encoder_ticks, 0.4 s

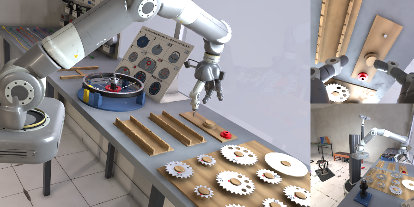R joints -6 43 28 71 -44 83 -35, 669 255 98, -1 0 -100, 70 71 0, 54, tips 0 -43 169, 30 125 157, 0 34 160, -30 121 161. Torso joints 680. Base. Camera 232 -864 552, 21 90 -38, 98 -16 15
1977,2541,2367,2859,1550,2997,1650,54,0,-43,169,30,125,157,0,34,160,-30,121,161,680,0,0,2048

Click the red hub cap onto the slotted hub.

2005,2652,2330,2700,1522,3042,1521,50,0,-37,160,30,126,157,0,35,160,-30,124,157,680,0,0,2048
